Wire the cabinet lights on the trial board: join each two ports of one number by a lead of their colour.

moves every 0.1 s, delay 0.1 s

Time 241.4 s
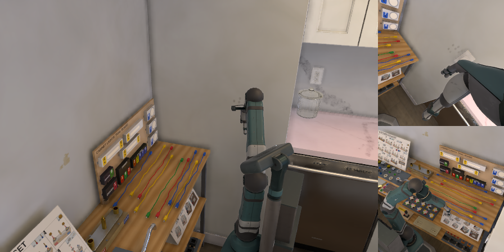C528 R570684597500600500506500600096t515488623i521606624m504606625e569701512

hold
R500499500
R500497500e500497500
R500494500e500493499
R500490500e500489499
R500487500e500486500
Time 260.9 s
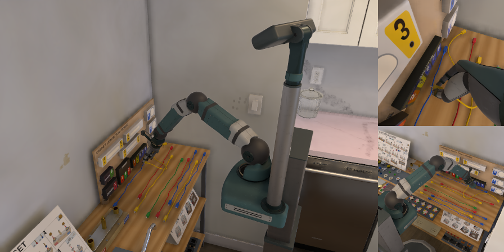C528 R439760636442577472528551582001t517534624i517557625m506545563e511646582

Rt500506498i500494498
hold
hold
R497501501499504502500
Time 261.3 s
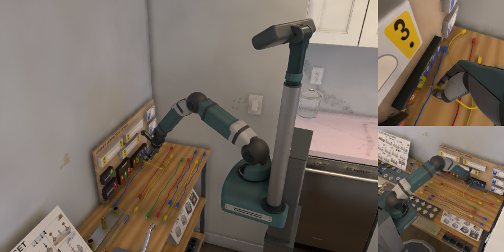C528 R440760636442577472528551581003t517534624i516557625m506545563e512646582

R493502502497509503500
R492502501497510504500
R493502501497509504500
R496501501498506502500
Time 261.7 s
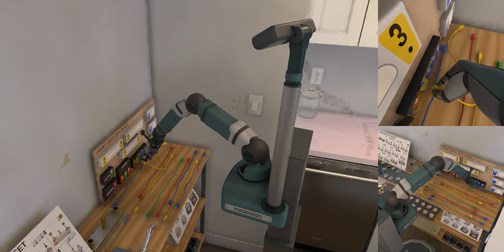C528 R437761636436573477535555576003t517534624i516557625m506545563e510648582

hold
hold
hold
hold
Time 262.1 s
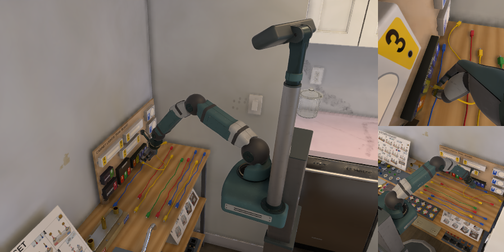C528 R436761637434572478537556574003t517534624i516557625m506545563e510648582

hold
hold
hold
R499499500500498499500
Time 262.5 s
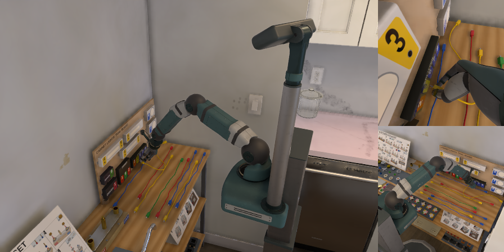C528 R436761637434572478537556574003t517534624i516557625m506545563e510648582

R497497500500496498500
R497498501
R498499501
R497500501
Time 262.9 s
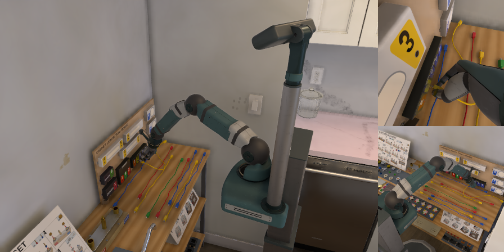C528 R435761637436573476536555575003t517534624i516557625m506545563e510648582

R496500501
R496499501
R495498501
R494498502
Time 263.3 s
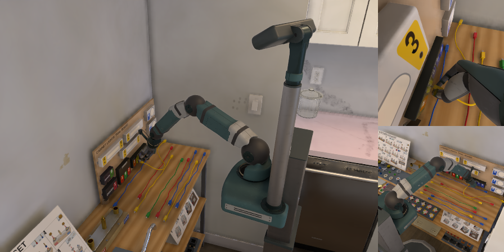C528 R434760637436573476535556575002t517534624i516557625m506545563e509650582

R494498502t501509498i501492498
Rt502511497i501490497
Rt503512496i502488495
Rt503513496i502486494
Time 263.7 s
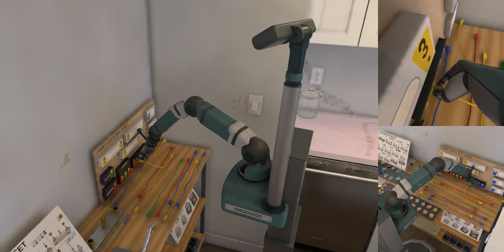C528 R432760638436573476535556575002t516535624i516558625m506545563e509650582

Rt503515495i503484494
Ri503484494
hold
R499500500
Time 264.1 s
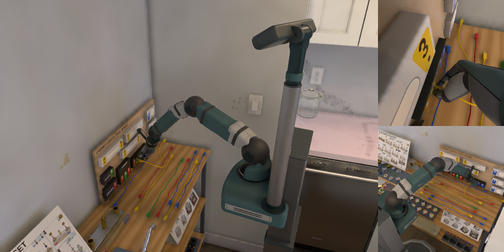C528 R432760638436573476535556575001t516535624i516557625m506545563e509650582

hold
Rt504519493i503480492
R498501500t505525489i505474487
R497501501t504526489
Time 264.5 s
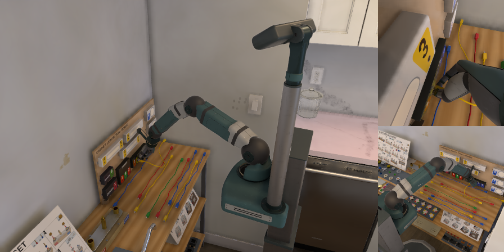C528 R432760638436573476535556575001t517535624i516557625m506545563e509651582

R495501501t504527489i505473487
R493500501
R491499501t505527488
R490500501t507526488i505472486
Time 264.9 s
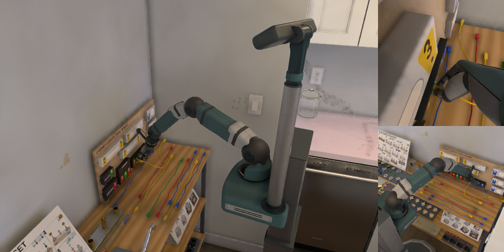C528 R431760638437573475535556575000t514537623i516558625m506545563e509651582

hold
Rt505525489
R495501501
R498502500
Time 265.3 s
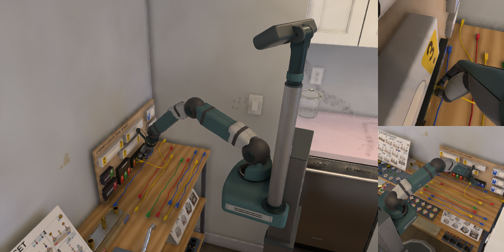C528 R431760638437573475536556575000t513537623i516558625m506545563e508652582

R498502500
R498501501
R498501500
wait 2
R499501500t502513495i502485494
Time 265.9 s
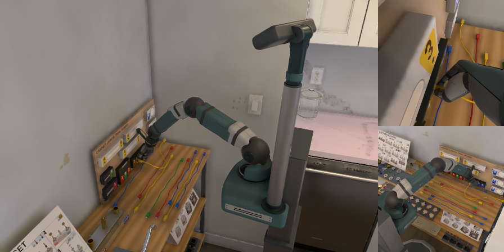C528 R431760638436573476535556575000t513537623i516558625m506545563e509652582

R500500499t500501500i500499500
R501500499t500498500i500502500
R503500498t500496500i500504500
R509502497i500504500
R513502496
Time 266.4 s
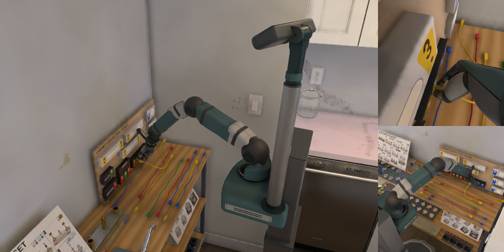C528 R432760638436573476535556575004t513534624i516561626m506545563e509651582

R513502495t501498500m500499503
R511502496m500500504
R507502498t501498501m500497506
Rt501499501m500499507
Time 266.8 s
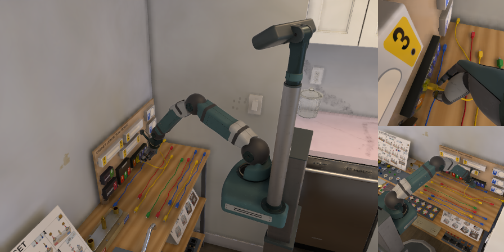C528 R437761636436573476536555575008t514531623i516564626m506544566e511647582

R500500500500500500500m500500504
R500500500m500501504
Rt500505500i500493500m500501504
hold
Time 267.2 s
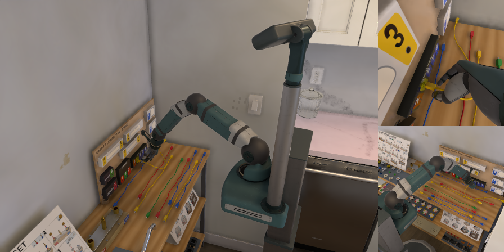C528 R437761636436573476536555575009t515530624i516564626m506543571e511647582

Rt500505500i500493499
Rt500505500i501493499
Ri501494500
Rt501499500
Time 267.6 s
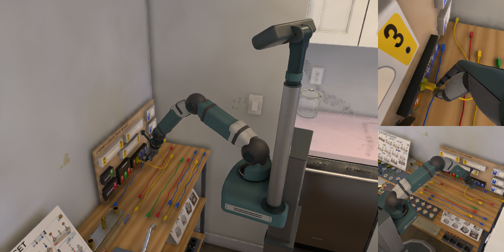C528 R438761636436573476536555575000t515535625i516556626m506544575e511647582

Rt501508497i501492496m500500498
Rt503517494i503485493m500500497
Rt503525490i504478489m500500497
Rm500500497
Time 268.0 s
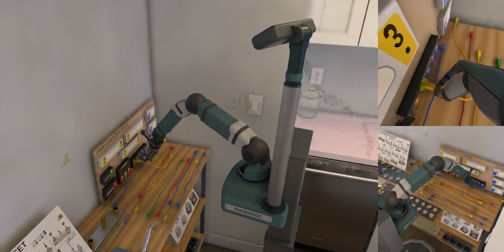C528 R438761636437573476536555575000t515537624i517553625m506544573e511647582

Rt503522491i503479490m500500497
R498497502t504523490i504478488m500500497
R497496502t505524488i504476486m500500497
R494496502m500500497
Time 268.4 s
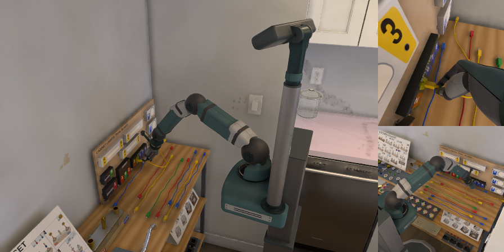C528 R438762635437574476536555575000t512543622i517549624m506544569e510647582

R491495502m500500497
R488495502t508523489m500500497
R485494503i505475486m500500497
R483494504m500501498
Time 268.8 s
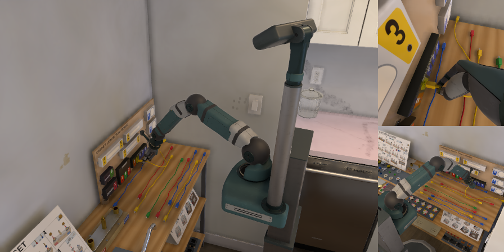C528 R437762635437574475536556575000t510545621i517550624m507544565e510648582

R482494505501499502500m500501498
R483493505
R485493506t509519491
R491493506
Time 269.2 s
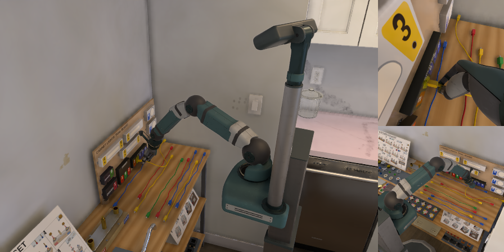C528 R436762635438574474537556574000t509548620i517551625m507545563e509650582

R496494507502500502500
R497495506
hold
R495494505i505475486
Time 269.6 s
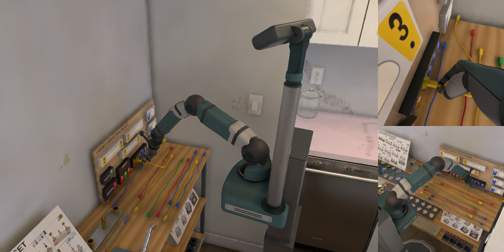C528 R436762635437574475536556574000t509548621i517550624m507545562e510649582

R495494506
hold
hold
R497496503i505476487
R499498500t508511495i503484492m500500502
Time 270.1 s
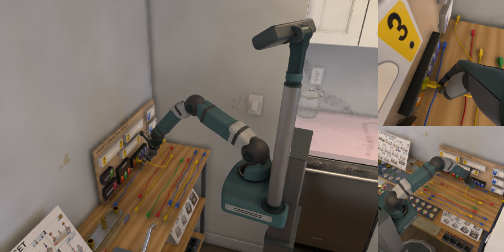C528 R436762635437574475536556575000t509547621i517549624m507545562e510649582

R500499500t507495501i500502499m500499507
Rt506484503i498514501m500499508
Rt506484503i498515501
Ri498512501m500501504
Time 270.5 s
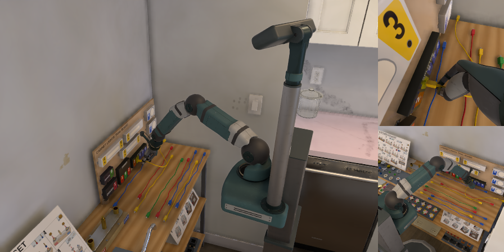C528 R437762635436573476536556575000t511541622i517553624m507544569e510648582

R500500500m500500502
Ri500501500m500500502
hold
Rm500500502
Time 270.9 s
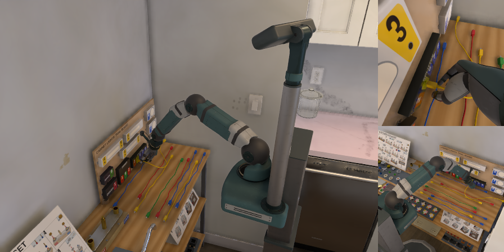C528 R436762635436573476536556575010t515529624i515564625m507544573e510648582

R500499500
R502497501m500499501
R503495502
R502496502
R501498501
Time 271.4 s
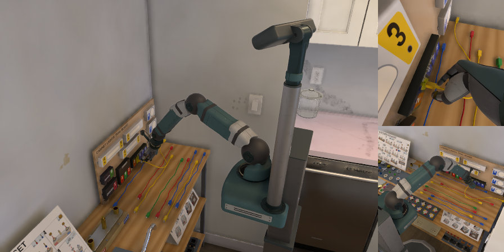C528 R437761636436573476536556575010t515529624i516564625m507543574e510647582

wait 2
Rt500504500i500497500
hold
Rt500504500i500497500
Rt500504500i500497500
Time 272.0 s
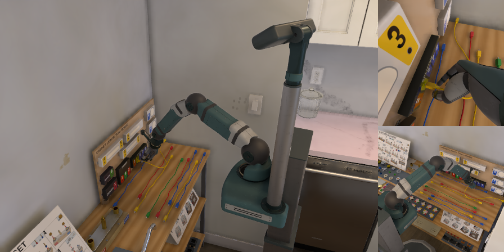C528 R437761636437573476536555575005t515532624i516562625m507543574e511647582

Rt500504500i500497500
Rt500504500i500496500
Rt500504500
Rt500499500i500496500
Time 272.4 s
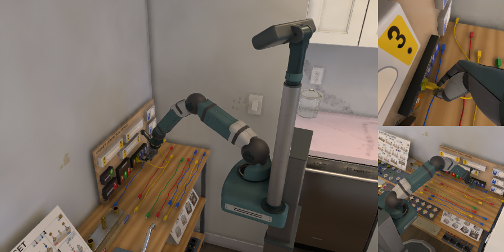C528 R437761636437573476536555575000t515536624i516559625m507543574e511647582

Ri500496500
Rt500504499i500497499
Rt501513496i501491496m500500497
Rt502515495i502489495
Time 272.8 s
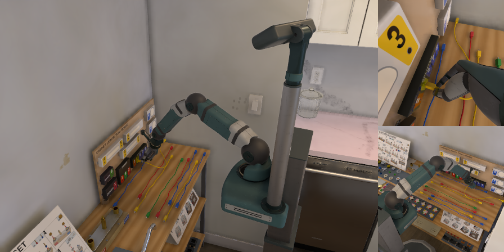C528 R437761636437573476536555575000t515536624i516555625m507543574e511647582

Rm500500497
Ri502489496m500500497
R499500501m500500497
R498500501m500500497
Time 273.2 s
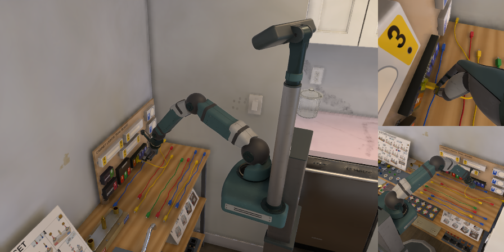C528 R437761636437573476536555575000t515539624i516555625m507543570e511647582

R496499501t502513495i502487495m500500497
R493498501t503516494i503484493m500500497
R490497501t503519493i503482492m500500497
R488496502t504521491i504479490m500500497
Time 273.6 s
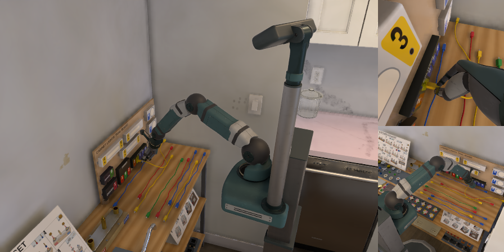C528 R437761636437574476536556575000t514540623i516556625m507544567e510648582

R487495503t505523490i505476488
R485495504t506525488i506472486m500501498
R484495504501500502500
hold
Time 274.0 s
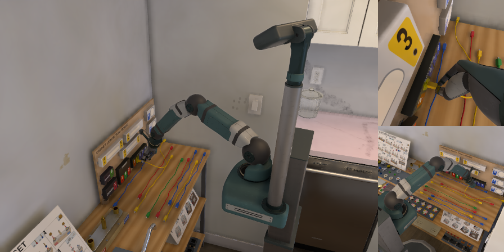C528 R436760636438574475537556574000t512543623i516557625m507544564e510649582

hold
hold
R492497502t506521491i505474488m500500501
R498499501t505508496i503486494m500498503
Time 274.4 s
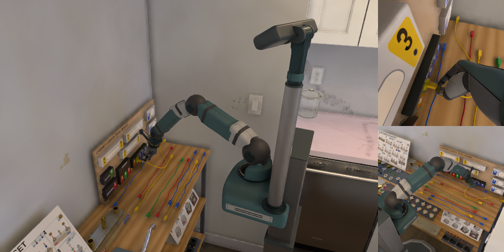C528 R436761636437574475537557574000t512543622i516557625m507545563e510649582

R498500500t503493501i500501499m499500506
R499499500501499501500t502488501i499507500m499499506
R504499498504496501500t502487502i499508501
R513502495507492501500i499506500m500500502
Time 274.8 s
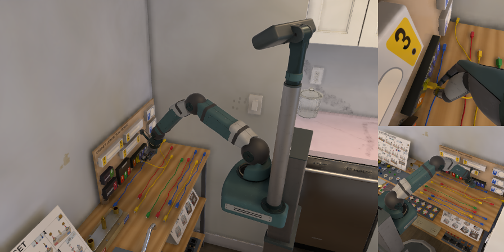C528 R436760636436573476535555575003t514534624i515561625m506543569e510647582

R520503493510488502500t501497500i500502500m500500502
R524503492514485502500t500501500m500500502
R524504491516483501500i500499500m500500502
R522505491517482500500m500500502
